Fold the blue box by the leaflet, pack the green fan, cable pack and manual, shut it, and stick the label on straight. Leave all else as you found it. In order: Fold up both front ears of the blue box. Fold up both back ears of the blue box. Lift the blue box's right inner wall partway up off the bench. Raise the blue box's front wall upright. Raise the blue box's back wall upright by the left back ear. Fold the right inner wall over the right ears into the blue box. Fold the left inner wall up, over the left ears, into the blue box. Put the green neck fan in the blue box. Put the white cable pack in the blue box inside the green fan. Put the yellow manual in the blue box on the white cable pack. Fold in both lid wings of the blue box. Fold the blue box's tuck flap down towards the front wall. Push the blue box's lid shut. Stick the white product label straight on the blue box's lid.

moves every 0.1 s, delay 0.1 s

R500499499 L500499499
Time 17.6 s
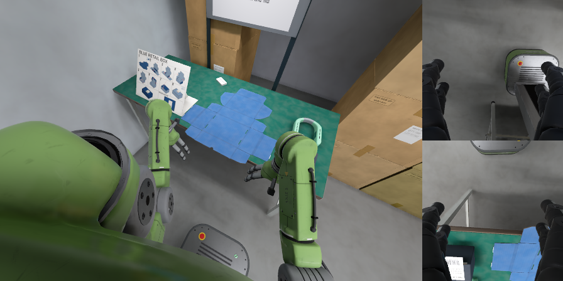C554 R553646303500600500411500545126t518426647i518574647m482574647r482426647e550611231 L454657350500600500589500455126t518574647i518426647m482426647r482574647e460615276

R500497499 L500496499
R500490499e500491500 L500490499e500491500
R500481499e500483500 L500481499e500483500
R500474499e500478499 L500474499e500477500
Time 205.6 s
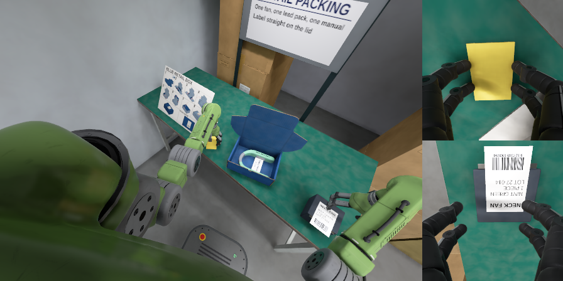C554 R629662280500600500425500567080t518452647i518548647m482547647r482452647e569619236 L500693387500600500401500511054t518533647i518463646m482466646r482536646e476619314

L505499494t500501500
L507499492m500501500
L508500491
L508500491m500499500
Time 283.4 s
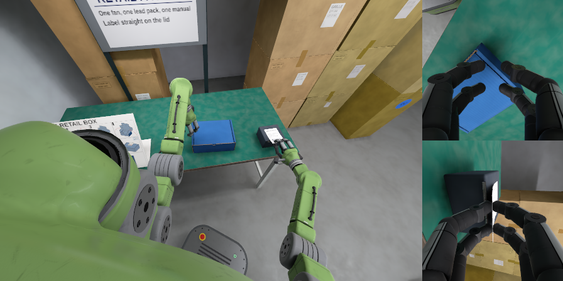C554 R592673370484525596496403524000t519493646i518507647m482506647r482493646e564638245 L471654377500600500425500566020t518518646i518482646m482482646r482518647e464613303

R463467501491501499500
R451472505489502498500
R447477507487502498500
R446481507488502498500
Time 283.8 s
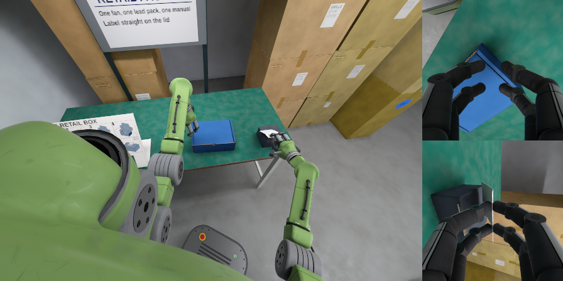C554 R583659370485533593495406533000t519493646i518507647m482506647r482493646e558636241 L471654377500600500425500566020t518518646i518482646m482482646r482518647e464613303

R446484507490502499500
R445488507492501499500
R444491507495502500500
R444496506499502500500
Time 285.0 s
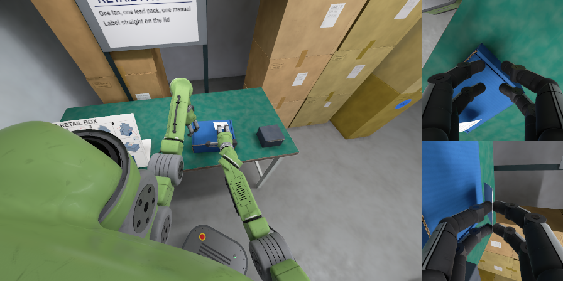C554 R512656380493530595498404529000t519493646i518507647m482506647r482493646e540635247 L471654377500600500425500566020t518518646i518482646m482482646r482518647e464613303

hold
R501499499
hold
R501500499 L502499500
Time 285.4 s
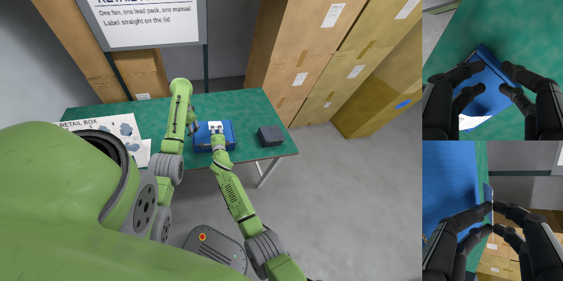C554 R506657381493524597498403524000t519493646i518507647m482506647r482493646e539636248 L472654377500600500425500566020t518518646i518482646m482482646r482518647e465613303

R502503500498500500500 L510500509
R504506501495500500500 L521501520
R505507502494500499500 L531501530
R504509502493500499500 L537501536
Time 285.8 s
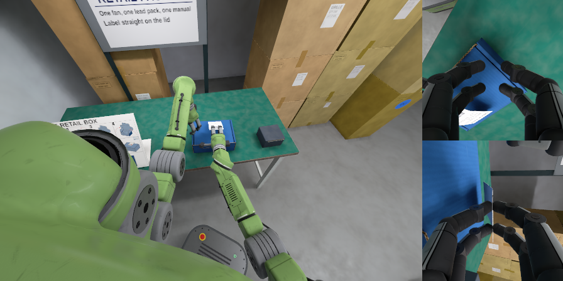C554 R507658382493527596498404527000t519493646i518507647m482506647r482493646e539635249 L476654381500600500425500566020t518518646i518482646m482482646r482518647e466611307

R503507501493500499500 L540501538
R501506499494500500500 L541502537
R500505498495500500500 L541507533
R500506498495500500500 L540513527
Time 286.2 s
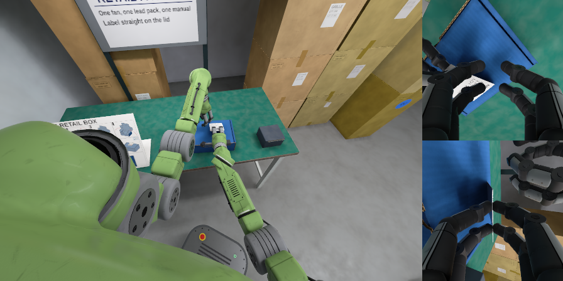C554 R508662382494536593498407536000t519493646i518507647m482506647r482493646e538633251 L491656396500600499425501566020t518518646i518482646m482482646r482518647e474605322

R500505498495500499500 L534520516
R500504499495500499500 L526523506
R500502499 L515522499
L506517497
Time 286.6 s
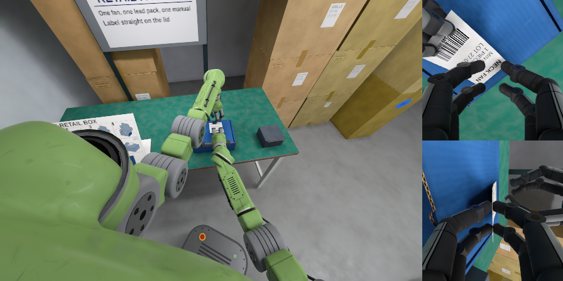C554 R508664382494542590497409542000t519493646i518507647m482506647r482493646e537632252 L503662404500600499425501566020t518518646i518482646m482482646r482518647e481600331

L501514497501499500500
R500499498 L500512497
L500510498
L500510498
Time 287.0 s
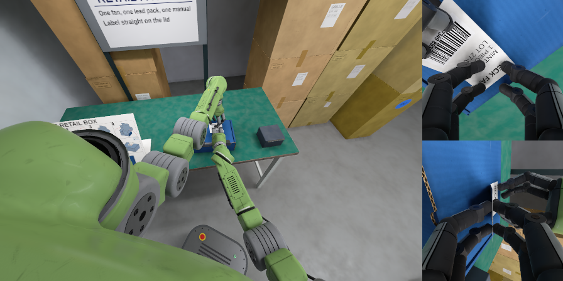C554 R508665382494544590497410544000t519494646i518507647m482506647r482493646e537632253 L506670404500600500424500565020t518518646i518482646m482482646r482518647e482602330

L500510498i500499501
L500513497
Lt500498499i500503499m500504499r500497499
Rt500504498i500496498m500497498 Lt500494498i500509497m500511497r500490497
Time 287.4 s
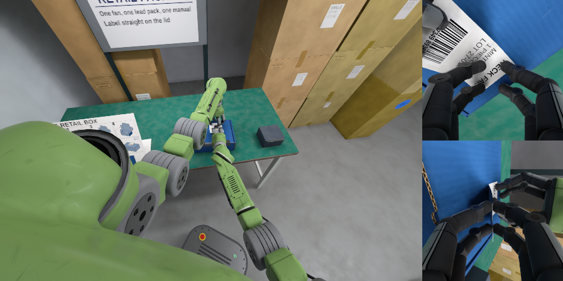C554 R508665383494544590497410544000t519493647i518506647m482506646r482492646e537632254 L506671405500600501424499565018t519517646i518483646m482482646r482517646e483603332

Lt500489496i500516494m500518494r500483494
L500512496t500485495i500520491m500522491r500479491
Lt500488497i500514494m500514494r500486494
Lt500497500i500503499m500505498r500495498
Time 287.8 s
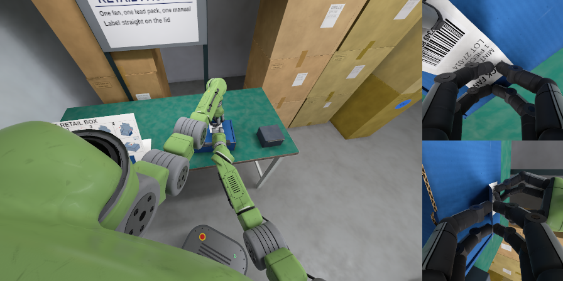C554 R508665382494544590497410544000t519494646i518507646m482506646r482493646e538632253 L506672405499600501424499565000t518509642i518496641m482494642r482506642e483603332

R501500499 Lt500501502i500498502m500501501r500500501
Lt500503503i500495503m500498502r500503502
Lt500505503i500494502m500495502r500505502
R502499500 Lt500505503i500493502m500494503r500506502
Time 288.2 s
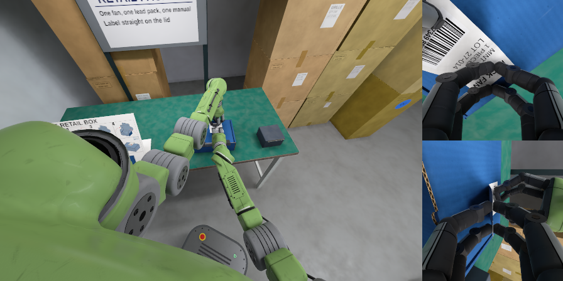C554 R508665382494544590497410544000t519494646i518507646m482506646r482493646e538632253 L506672405499600501424499565000t518509642i518495643m482494642r482506643e483603332

Lt500506503i500493502m500493503r500507502
Lt500506503i500493503m500493503r500507503
Rt500502499i500498499m500498499r500502499 Lt500507503i500493503m500492503r500507503
Rt499500500i500499500m500500501r500501500 Lr500507503
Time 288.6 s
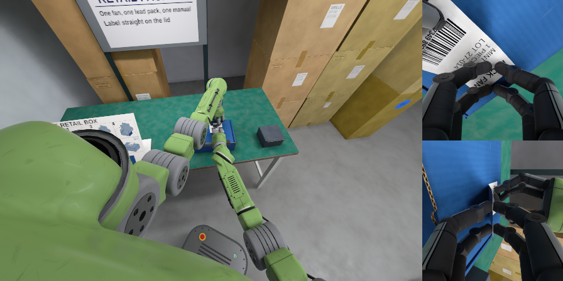C554 R508665382494544590497410544000t519494646i518507646m482506646r482493646e538632254 L506672405500600501424499565002t518510643i518491643m482492643r482509643e483603332

Rt500499500i500501500m500501500r500499500 Li500493503m500492503
Rt500498500i500502500m500502500r500498500 Lr500507503
Rt500497500i500503500m500503500r500497500 Li500493503
Rt500497500i500504500m500504500r500497500 Lm500493503
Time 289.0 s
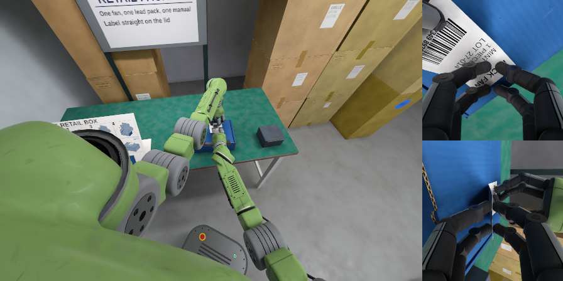C554 R508665383494544590497410544000t519492647i518508647m482507646r482492646e538632254 L506672406500600501424499565004t518511643i518490643m482490643r482510643e483603332

Rt500493500i500506500m500506500r500493500
Rt500493500m500505500r500492500 Lt500507503r500507503
Rt500493500i500504500m500504500r500492500
hold
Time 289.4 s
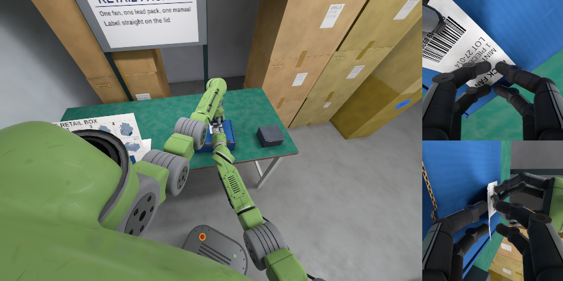C554 R508665383494544590497410544011t519486647i518513646m482513646r482486646e538632254 L506672406500600501424499565004t518511643i518490643m482490643r482510643e483603332

hold
R500500499t500500499i500498499m500498499r500500499
R500499498t500509497i500487495m500487495r500513496 Li500493503
Rt500518493i500476489m500476489r500525490
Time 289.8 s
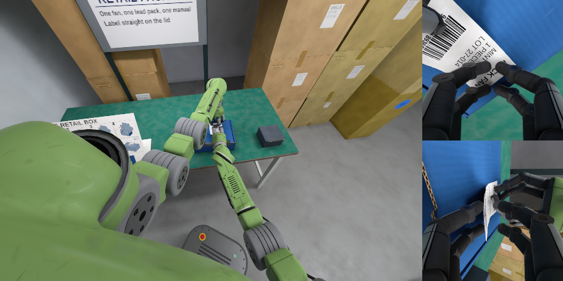C554 R508665383494544590497410544017t519482647i518515646m482514646r482481646e538632254 L506672406500600501424499565005t518511643i518490643m482490643r482510643e483603332

R500499497t500525488i500468481m500468481r500535481
R500498496t500518491i500480488m500480488r500525486
R500496495t500510495i500491495m500490495r500516492 L500510496499500500500
Rt500505498i500497499m500496499r500509496
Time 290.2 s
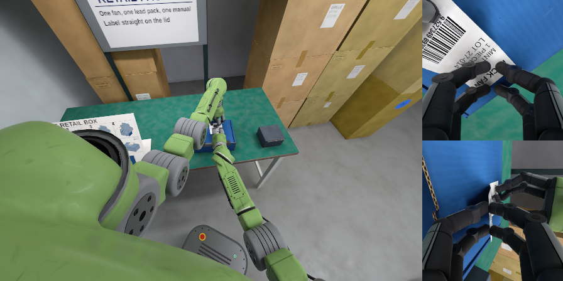C554 R508665382494544590497410544000t519490644i518501641m482501641r482490644e538632253 L506672405500600501424499565005t518511643i518490644m482490643r482510643e483603331

R500496495t500501499i500501500m500500501r500504498
R500497496t500499500i500503501m500503501r500500499
R500497497t500497501i500504502m500504501r500498500
R500498497t500497501i500505502m500505501r500497500 Lt500502502i500498501m500498501r500503501
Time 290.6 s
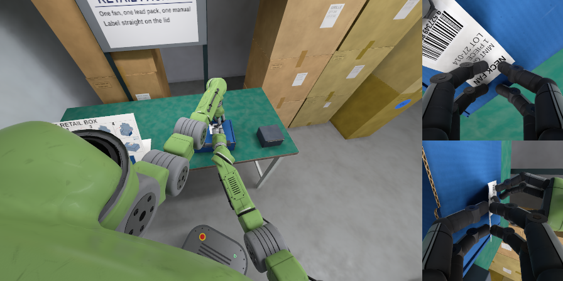C554 R508664381494544590497410544000t519489644i518503642m482503643r482489645e538632253 L507672405500600501424499565011t518514644i518486645m482487644r482513644e483603332

R500498497t500497501i500506503m500506502r500497501 Li500499501m500499501r500502501
Ri500505502m500505502r500498500
R500498498t500499500i500504502m500504502r500499500 Lm500499501
Li500499501m500498501r500503501
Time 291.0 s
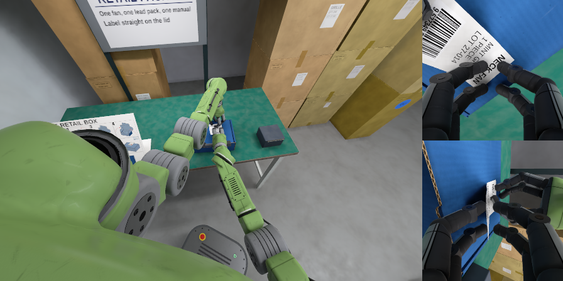C554 R508664380494544590497410544008t519485646i518509645m482509645r482485646e538632252 L507671405500600501424499566011t518513644i518486645m482486644r482513644e483602332

Rt500502500i500499500m500499500r500503499 Li500498501
Rt500504499i500496498m500496498r500506498 Lt500504502m500498502
Ri500495498m500495498 Lr500504502
Rt500504499m500496499 Lm500497502
